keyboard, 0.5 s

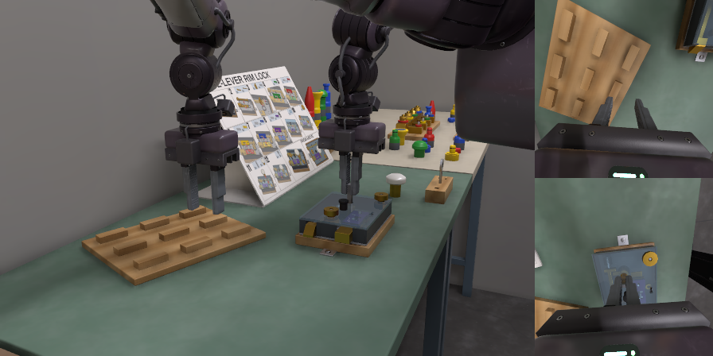R 146 278 884, 0 100 0, 87 0 -49, 7. L -107 265 770, 1 100 0, 88 -1 -48, 39. Base. Camera 1208, -1 28 96, 100 2 0

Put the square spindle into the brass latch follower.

R> f10 z15
